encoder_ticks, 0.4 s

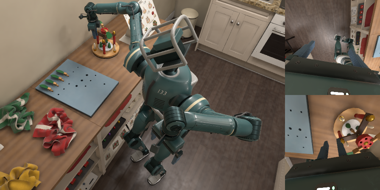R joints 47 133 -77 81 -59 81 -9, 62 -699 216, -6 6 -100, -69 -72 0, 27. L joints -5 133 38 99 -41 105 -147, 333 303 449, 0 0 -100, 0 -100 0, 110. Torso joints 431. Base. Camera 674 512 1232, -43 -46 -78, -79 61 8
2581,3566,1177,2974,1380,2965,1950,27,1987,3561,2476,3174,1581,3244,375,110,431,0,0,2048

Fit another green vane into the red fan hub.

2594,3496,1225,3021,1307,2948,1714,27,1987,3561,2477,3173,1581,3245,375,110,431,0,0,2048
